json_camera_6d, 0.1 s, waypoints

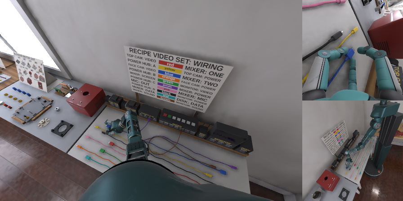R -318 189 852, -79 9 61, 9 -96 26, 29, tips 0 -23 152, 20 12 152, -20 11 152. Base. Head -18 50. Camera 794, 0 -65 -76
{"arm": {"position": [-0.318, 0.189, 0.852], "rotation": [-0.612, -0.257, -0.748, 0.086, -0.962, 0.260], "gripper": 0.029, "thumb": [0.000, -0.023, 0.152], "index": [0.020, 0.012, 0.152], "middle": [-0.020, 0.011, 0.152]}, "base": [0.000, 0.000, 0.000], "head": [-0.308, 0.869]}

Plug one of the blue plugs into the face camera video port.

{"arm": {"position": [-0.317, 0.191, 0.855], "rotation": [-0.613, -0.257, -0.747, 0.087, -0.962, 0.260], "gripper": 0.030, "thumb": [0.000, -0.023, 0.152], "index": [0.020, 0.012, 0.152], "middle": [-0.019, 0.012, 0.152]}, "base": [0.000, 0.000, 0.000], "head": [-0.305, 0.870]}
